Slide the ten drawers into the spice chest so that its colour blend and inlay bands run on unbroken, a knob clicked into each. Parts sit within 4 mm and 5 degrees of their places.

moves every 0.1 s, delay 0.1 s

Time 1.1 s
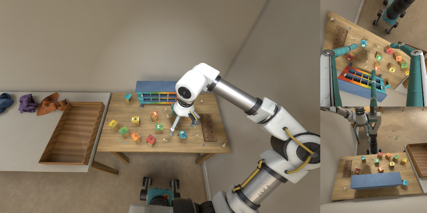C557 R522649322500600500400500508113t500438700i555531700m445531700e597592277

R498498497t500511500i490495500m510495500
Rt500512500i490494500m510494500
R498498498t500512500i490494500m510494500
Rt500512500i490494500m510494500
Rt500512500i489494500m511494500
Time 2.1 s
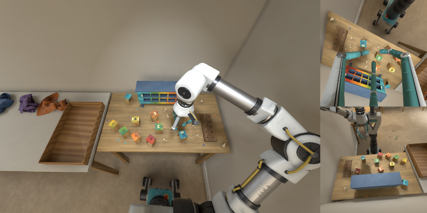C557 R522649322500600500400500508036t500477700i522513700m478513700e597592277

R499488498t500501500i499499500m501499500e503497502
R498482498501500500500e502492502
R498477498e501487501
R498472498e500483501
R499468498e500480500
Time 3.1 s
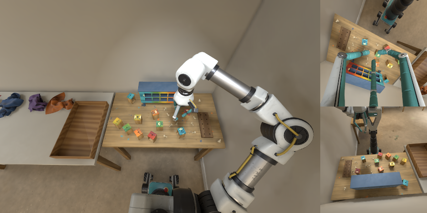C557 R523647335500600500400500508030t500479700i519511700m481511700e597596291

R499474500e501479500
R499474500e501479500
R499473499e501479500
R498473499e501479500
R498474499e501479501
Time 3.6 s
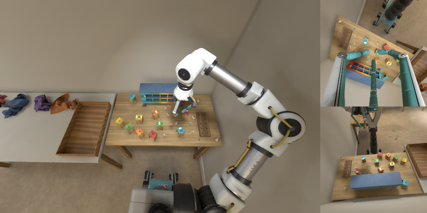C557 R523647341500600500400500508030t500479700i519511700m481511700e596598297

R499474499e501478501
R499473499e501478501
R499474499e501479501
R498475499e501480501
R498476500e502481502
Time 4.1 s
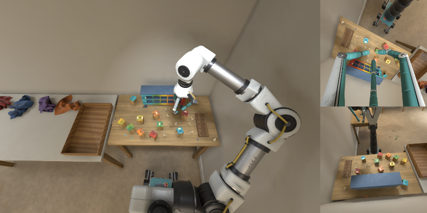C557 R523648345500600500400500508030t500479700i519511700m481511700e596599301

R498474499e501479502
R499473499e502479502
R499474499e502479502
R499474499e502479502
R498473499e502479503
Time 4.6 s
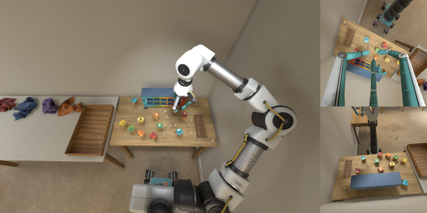C557 R523648347500600500400500508030t500479700i519511700m481511700e596600303

R498472499e502479503
R498473499e502479503
R499475499e502481503
R499478498e503483504
R499483498e504488504
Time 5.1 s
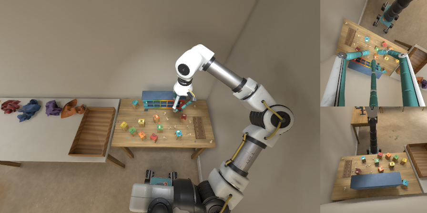C557 R523648348500600500400500508030t500479700i519511700m481511700e596602305

R498489499e503494504
R498494499e502500503
R498497499499500500500e502502502
hold
hold
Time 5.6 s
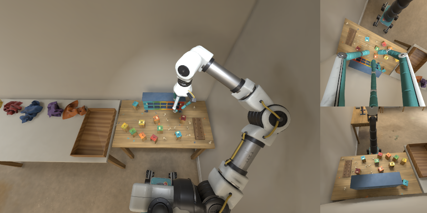C557 R523650348500600500400500508030t500479700i519511700m481511700e597605307

hold
hold
B502506500
B506517500
B511531500
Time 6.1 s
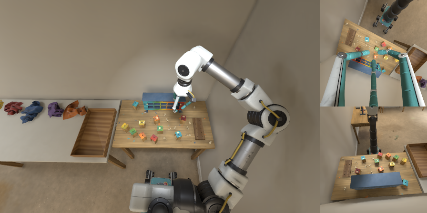C556 R522650348499600500400499508030t500479700i519511700m481511700e595605308

B516543500
B519552499
B520556499
B519555500
B518549500
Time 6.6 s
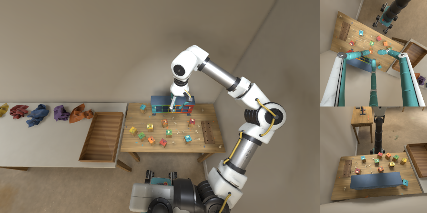C557 R519650348500600499400500508030t500479700i519511700m481511700e594604307

B516540500
B512529500
B506516500
hold
hold
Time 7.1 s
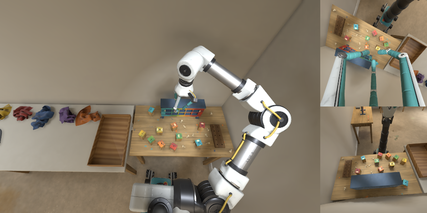C557 R526650347500600499400500508030t500479700i519511700m481511700e603605305

hold
hold
hold
hold
hold
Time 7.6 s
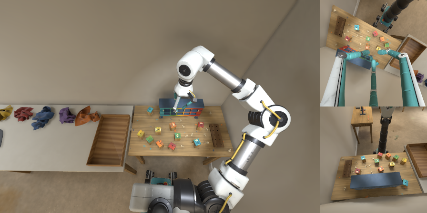C557 R524650348499600499400499508030t500479700i519511700m481511700e597605307

hold
hold
hold
hold
hold
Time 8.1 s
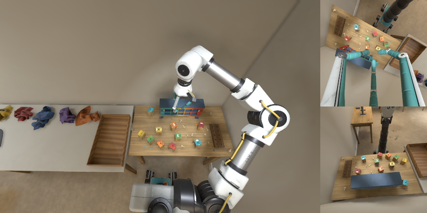C557 R524650348500600500400500508030t500479700i519511700m481511700e597605307

R500505500499498501500e505501497
R503513503498496503500e510503495
R508527508496492506500e518516497
R514541513494488509500
R519557517493484513500
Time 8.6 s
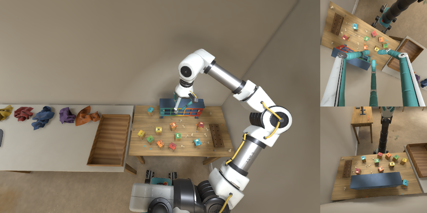C556 R525656350495600496400495502030t500479700i519511700m481511700e600606307

R523568521493482516500
R525575521494481517500
R525576521495481516500
R524577520497482516500
R523577520500483515500
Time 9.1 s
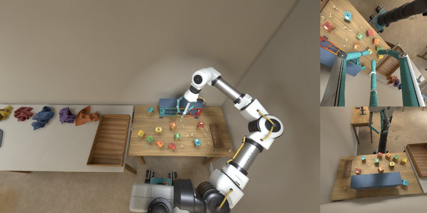C557 R534686358475595482407472477030t500479700i519511700m481511700e612629308

R523577520503484514500
R523576519506484512500
R523576519508485511500
R522576518511486509500
R522576518513487507500
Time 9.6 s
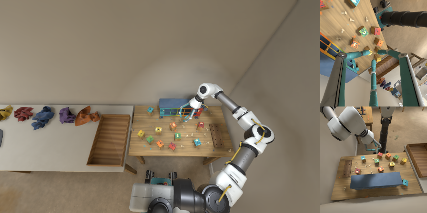C557 R543719366462590479423456454030t500479700i519511700m481511700e618651306

R522575516516488506500
R522575516518488504500
R522575515521488502500
R521575515523489499500e507528485
R520575515524489498500
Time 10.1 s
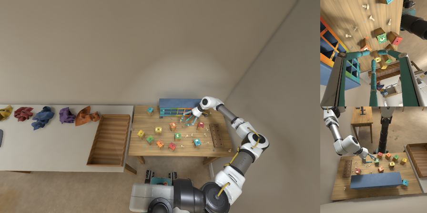C557 R553752375458590494436466431030t500479700i519511700m481511700e621667301

R518573514525490496500
R517572513524490495500
R512563512521492495500
R507552510516494496500
R502536507510496497500
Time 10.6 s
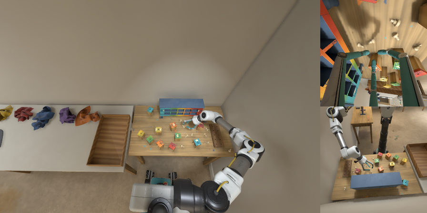C557 R561783383461590518447494415030t500479700i519511700m481511700e622680295

R498522504506498498500
hold
hold
hold
R499499499
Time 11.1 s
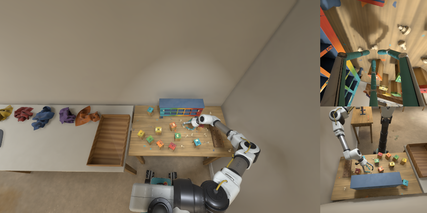C557 R561791385463590524449502414030t500479700i519511700m481511700e620686295

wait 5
R498498499
hold
hold
R498502499500501500500
R498508499500503500500
R498517499500506500500
R498524499500507500500
R496526501500506500500
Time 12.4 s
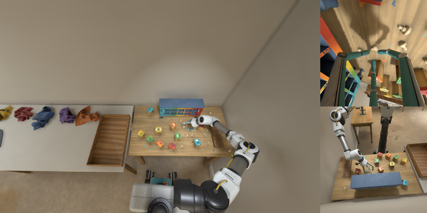C557 R561794385463590525446501416030t500479700i519511700m481511700e619687295

R494524501500504499500
R494517503500503499500
R495511501
R498505501
R498501499
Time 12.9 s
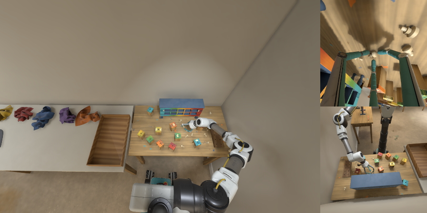C557 R559804386465590526441501419030t500479700i519511700m481511700e615692297

hold
hold
Rt500506500i495497500m506497500
Rt500512500i490494500m510494500
Rt500504498i495497498m505497498
Rt500507497i490494496m510495496
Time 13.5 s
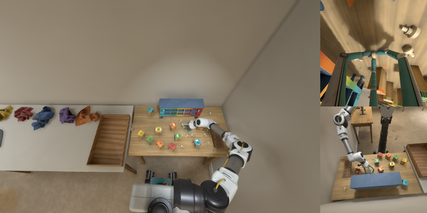C557 R559804387466590527441501419018t500485700i514508700m487508700e615693297

Rt500508497i488494495m510495496
Ri489494496
Rt500504499i491495497m506498498
Rt500502500i492495498m505499499
hold
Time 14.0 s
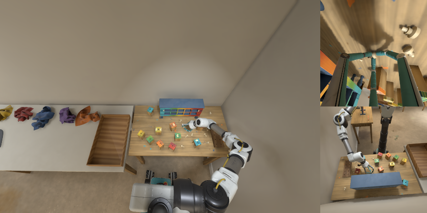C557 R559804387466590527441501419013t500488698i513507699m489506699e615692297

Rt500503499
hold
hold
R500496498
R501492497
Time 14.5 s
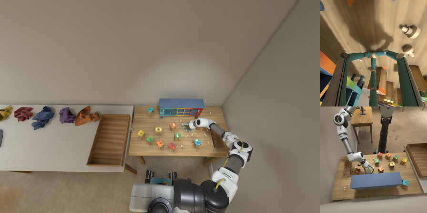C557 R559804387466590527441501419014t500487699i513507700m489506699e615692297

R501484495499502502500
R497475493497505504500i492494497m506500498
R488464491491512509500
R475456490485519514500
R459450490477527520500
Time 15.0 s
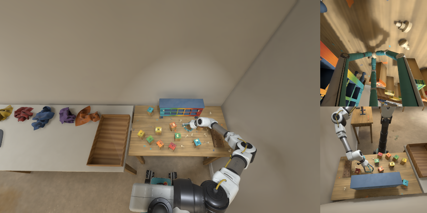C557 R558797385463589525436496423014t500487699i513507700m489506699e618689296

R446449489470534523500e497489510
R437452490464538525500e491493516
R433459489459539524500t500505499i489494496m507498498
R432469489456538523500i488494495m508498498
R432477489454536521500t500506498
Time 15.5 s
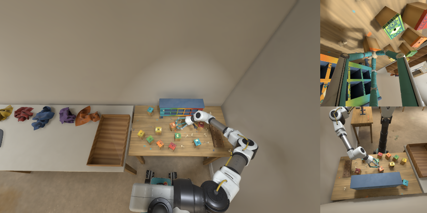C557 R535777380443582511419447474014t500487699i513507700m489506699e617684300

R432488490451534518500i488493495
R433497490450532516500i489493495
R438505491453527512500
R446512491458522510500
R460515493468516506500
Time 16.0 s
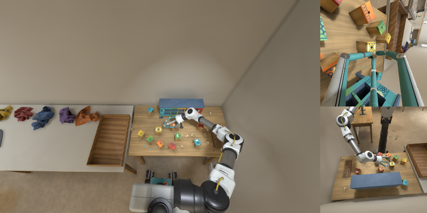C557 R506771374424564491442440555013t500488698i513507699m490507699e604691309

R473517494478511504500
R486513497489506502500
R493510498
R498505499
hold
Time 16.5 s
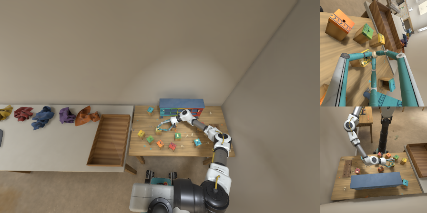C557 R494777372418555484457458580013t500488698i513507699m490507699e594699312

hold
hold
hold
Rt501504499i488493496
hold
hold
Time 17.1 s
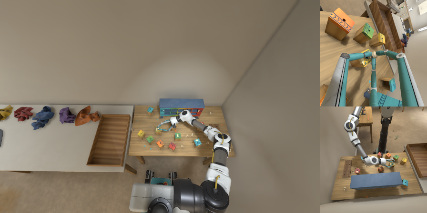C557 R494778372418555484457458580013t500488699i513507699m490507699e594700312

hold
R499500499
R499501499499500499500
R498503499t501504499i487493495
R498504499499501499500
R498504498
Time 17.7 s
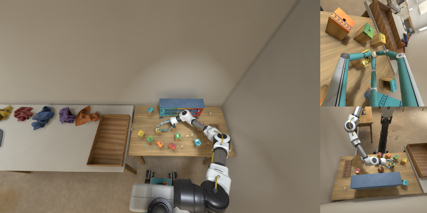C557 R494778372418555484456459580013t500488699i513507699m490506699e594700313

R498504498
R497503498
R496502499
R496501499
R496501498
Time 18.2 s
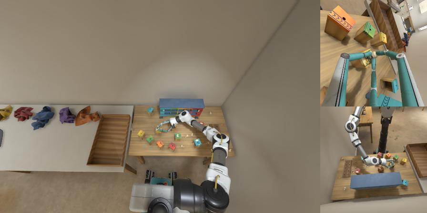C557 R493780372418556484457459581013t500488699i513507699m490506699e593701312

R498501498499500502500
R501502499498500508500
R503504500497500513500
R505506500497500518500
R504506500497500516500
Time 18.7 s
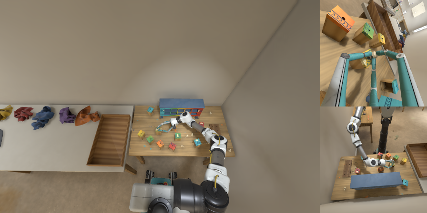C557 R493781372413547483461458582013t500488699i513507699m490506699e590705311

R503505500
hold
hold
hold
hold
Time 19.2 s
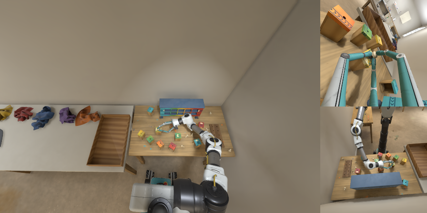C557 R494782372408536482466455583013t500488699i513507699m490506699e584712310

hold
hold
R499500499
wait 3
Rt500504499i490495497m505499499
Rt500501500i497498499m502500500
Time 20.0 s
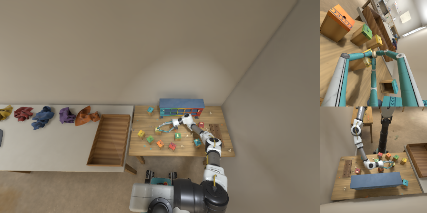C557 R494783372408536482466455583013t500488699i513507699m489506699e584712310

Rt500499500i501500500m499500500
Rt500498500i501500500m499501500
Rt500498500i501501500m498501500
Rt500497500i501501500m498501500
Rt500494500i504503500m494503500
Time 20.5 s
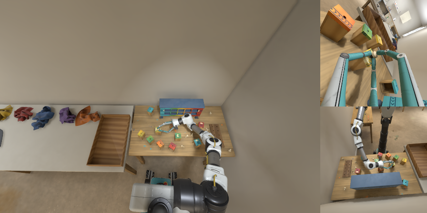C557 R494783372409536482466455583018t500485699i515508700m488507699e584712310

Rt500492500i506503500m493504500
Ri504503500m492504500
R500499499i502501500m493503501
Rt500498501m493502501
Rt500498501
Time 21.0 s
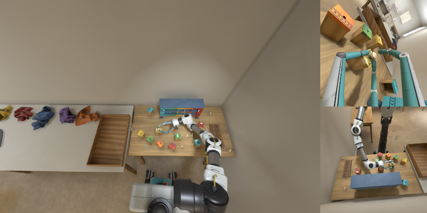C557 R494782372408536482466455583033t500478699i521512700m482512699e584712310

Rm494500501
R499498498t500498500
R499497498t500498500
R501497499m496498501
R503497500501500500500t500501500
R507495500503499500500
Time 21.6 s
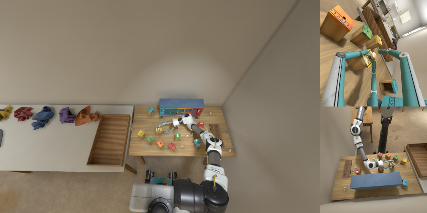C557 R495782372409536482466455583037t500475700i521512700m478514700e585711310

R509493501507498499500m498498500
R509488501515494496500m500499500
R507483500525489493500m503500500
R502478499537482489500
R497475498545475487500
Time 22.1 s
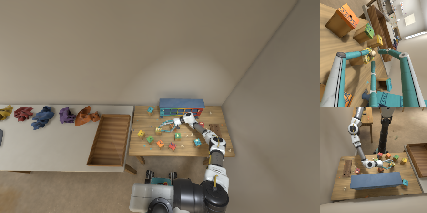C557 R498779373411542483459444572036t500476700i521512700m477512700e590707309

R493475498549469485500
R491477497549464484500
R490480497547460483500
R490483497544457482500
R490487497540453481500
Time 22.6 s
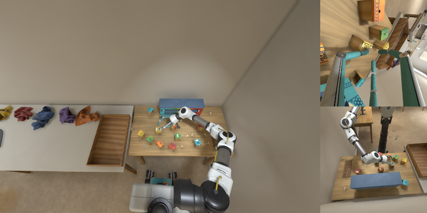C557 R497772372431571487429430498035t500476700i521512700m479512700e598691314

R489491498537451480500
R489496498533448480500e471464528
R489500497529447479500
R489503497524445478500
R489505497520445478500
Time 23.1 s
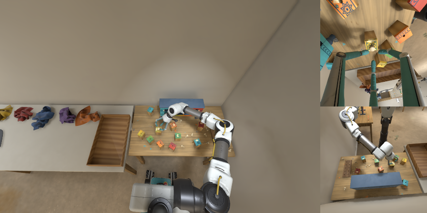C557 R496770372463593493448473419035t500476700i521512700m479512700e589675326

R490507498515449479500
R491507498511455481500
R493505498507467485500
R495503498504478490500
R498502498502488494500
